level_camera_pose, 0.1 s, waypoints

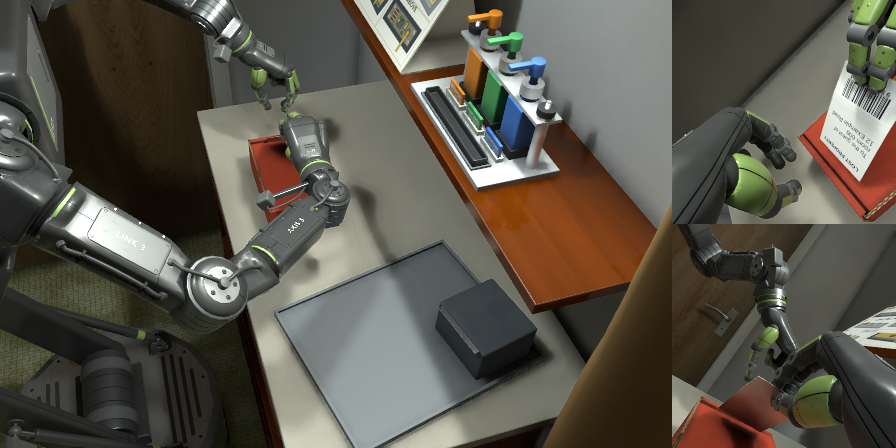R -80 825 1015, -24 57 78, -15 -82 55, 0, tips 15 43 124, 23 55 125, 6 55 125, -10 42 56, -22 41 51. L -113 844 1142, 2 100 -4, -100 1 -7, 18, tips 15 -30 124, 23 -64 126, 6 -63 125, -10 -41 66, -21 -39 60. Base. Camera 1781, 1 72 69, 100 -1 0
R480706504476557578485418555000t500500500i500500500m500500500r500500500l500500500 L472711535502600496400501493018t500500500i500500500m500500500r500500500l500500500 B500500500

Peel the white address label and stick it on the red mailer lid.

R482713498482557580489418556000t501509496i500497499m499496498r500499500l501500500 L472711535502600496400501493019t501500500i501500500m500501500r500500499l500500499 B500501500
